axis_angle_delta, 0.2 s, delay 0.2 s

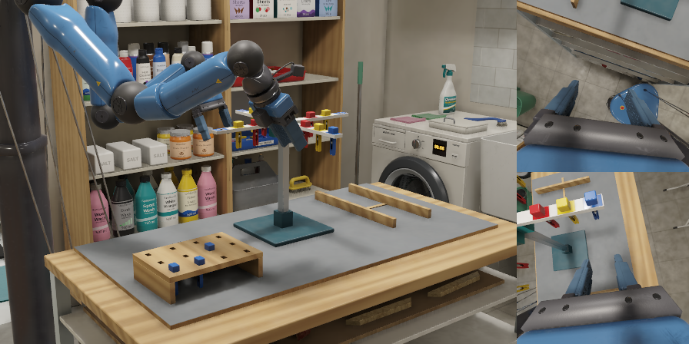R 702 -342 294, 40 39 -83, 69 -72 0, 42. L 422 196 197, 36 -16 -92, -60 -80 -9, 84. Base. Camera 843 -1801 612, -14 96 -26, 99 15 0

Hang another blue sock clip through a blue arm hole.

right position: -6.0 -6.1 -4.4; rotation: 0.74 -0.66 0.13 3.4
left position: 0.0 0.0 0.0
base: 0.0 0.0 0.0
